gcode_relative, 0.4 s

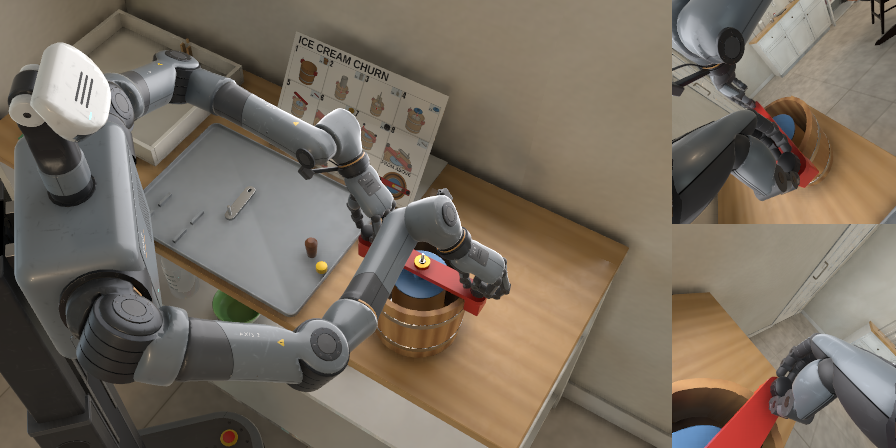R 704 -45 233, -1 1 -100, 86 -51 -1, 28, tips 17 23 124, 25 67 124, 6 67 124, -13 41 58. L 531 136 237, 0 1 -100, -51 86 1, 28, tips 18 -24 123, 25 -68 124, 6 -68 124, -13 -41 58. Base. Camera 261 -834 1572, 12 59 -79, 97 -23 -2

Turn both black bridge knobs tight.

T1 G91 G1 X0.2 Y1.0 Z0.4 A0.1 B-0.7 C45.9 S34.0
T1 M100 (thumb) -0.1 -3.7 0.2
T1 M100 (index) 0.1 2.3 0.2
T1 M100 (middle) 0.0 4.6 0.3
T1 M100 (ring) 0.0 -0.5 1.3
T2 G91 G1 X1.7 Y-1.8 Z2.6 A-0.1 B-0.2 C45.1 S32.8
T2 M100 (thumb) 0.0 1.8 0.1
T2 M100 (index) 0.2 -2.3 0.3
T2 M100 (middle) 0.0 -3.7 0.2
M100 (base) 0.1 0.0 0.0
